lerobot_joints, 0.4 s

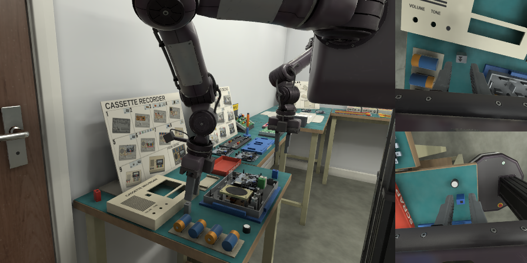R joints 88 74 -124 141 -65 -28 62, 234 -248 886, 0 0 -100, -100 3 0, 25. L joints 94 40 -131 116 -52 -20 -12, 386 181 845, 13 2 -99, 14 -99 0, 30. Torso joints 790. Base. Camera 63 758 1183, 46 -86 -24, -88 -48 3
{"right_j1.pos": 87.7, "right_j2.pos": 74.4, "right_j3.pos": -124.0, "right_j4.pos": 140.9, "right_j5.pos": -65.4, "right_j6.pos": -27.8, "right_j7.pos": 62.3, "right_grip.pos": 22, "left_j1.pos": 94.3, "left_j2.pos": 40.1, "left_j3.pos": -130.8, "left_j4.pos": 116.1, "left_j5.pos": -52.1, "left_j6.pos": -20.5, "left_j7.pos": -11.9, "left_grip.pos": 28, "t1.pos": 789.5, "forward.pos": 0.0, "left.pos": 0.0, "turn_left.pos": 0.0}

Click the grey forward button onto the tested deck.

{"right_j1.pos": 87.5, "right_j2.pos": 74.4, "right_j3.pos": -124.1, "right_j4.pos": 140.8, "right_j5.pos": -65.2, "right_j6.pos": -28.0, "right_j7.pos": 62.2, "right_grip.pos": 22, "left_j1.pos": 86.8, "left_j2.pos": 41.1, "left_j3.pos": -126.8, "left_j4.pos": 111.5, "left_j5.pos": -51.3, "left_j6.pos": -23.4, "left_j7.pos": -16.7, "left_grip.pos": 31, "t1.pos": 790.8, "forward.pos": 0.1, "left.pos": 0.0, "turn_left.pos": 0.0}
